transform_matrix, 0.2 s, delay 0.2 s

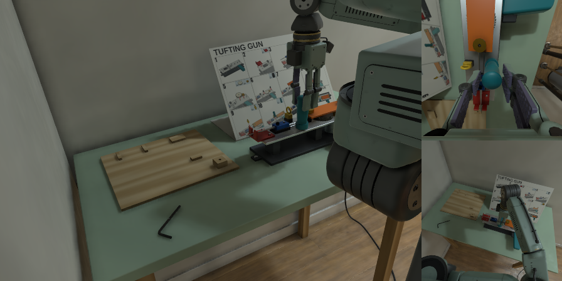R 565 -245 155, 0 0 -100, -99 12 0, 39. Base. Camera 58 382 457, 75 -48 -46, -58 -81 -9
matrix: -0.119 -0.993 0.000 0.565 -0.993 0.119 0.004 -0.245 -0.004 0.001 -1.000 0.155; gripper: 0.039
base: 0.000 0.000 0.000

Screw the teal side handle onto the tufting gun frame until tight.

matrix: 0.709 -0.705 0.001 0.565 -0.705 -0.709 0.003 -0.245 -0.001 -0.003 -1.000 0.155
